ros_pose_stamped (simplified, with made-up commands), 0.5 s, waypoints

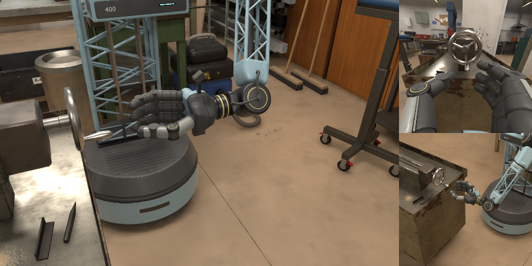R 747 -109 838, -1 -100 -1, -100 1 0, 46, tips 0 -36 175, 30 33 178, 0 33 178, -30 33 178. Camera 1409 -250 1223, -78 33 -53, 39 92 0
pose: {position: {x: 0.7472, y: -0.1090, z: 0.8379}, orientation: {x: 0.500, y: -0.503, z: 0.496, w: 0.500}}
gripper: {position: 0.0457}
thumb: {thumb_x: 0.0000, thumb_y: -0.0358, thumb_z: 0.1754}
index: {index_x: 0.0303, index_y: 0.0332, index_z: 0.1778}
middle: {middle_x: 0.0000, middle_y: 0.0332, middle_z: 0.1778}
ring: {ring_x: -0.0303, ring_y: 0.0332, ring_z: 0.1778}

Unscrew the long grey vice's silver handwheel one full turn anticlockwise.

pose: {position: {x: 0.7432, y: -0.1763, z: 0.8188}, orientation: {x: 0.499, y: -0.506, z: 0.494, w: 0.502}}
gripper: {position: 0.0309}
thumb: {thumb_x: 0.0000, thumb_y: -0.0292, thumb_z: 0.1754}
index: {index_x: 0.0303, index_y: 0.0253, index_z: 0.1778}
middle: {middle_x: 0.0000, middle_y: 0.0253, middle_z: 0.1778}
ring: {ring_x: -0.0303, ring_y: 0.0253, ring_z: 0.1778}
